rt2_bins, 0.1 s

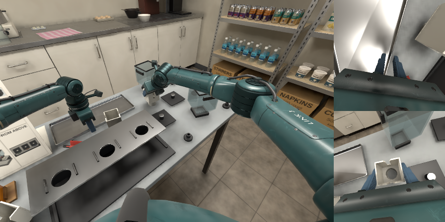R 714 -43 76, 59 25 -77, 40 -92 1, 61. L 576 236 16, 0 0 -100, -86 -52 0, 21. Base. Camera 111 -15 483, 73 -13 -67, -18 -98 0

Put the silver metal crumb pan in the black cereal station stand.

0 128 128 128 128 128 128 123 128 128 128 128 128 128 252 128 128 128
